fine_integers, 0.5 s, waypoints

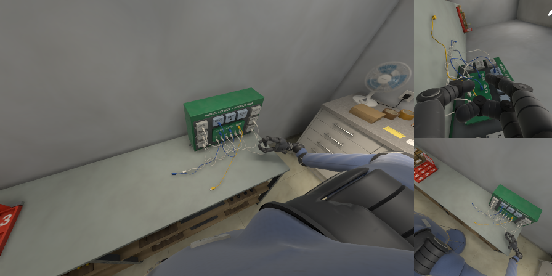R 564 -647 184, 52 85 8, 19 -20 96, 0, tips 0 -28 170, 15 13 178, -15 -25 119. Base. Head -24 47. Camera 126 -44 927, 62 -27 -73, -40 -92 -1
56443,-64721,18362,8010,18438,21508,0,0,-2825,16985,1517,1273,17810,-1517,-2537,11924,0,0,0,-4121,8188

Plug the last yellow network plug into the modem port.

49114,-60936,18849,3203,20605,20366,20,0,-2814,16988,1517,1284,17806,-1517,-2536,11938,1,-1,-1,-4113,8189
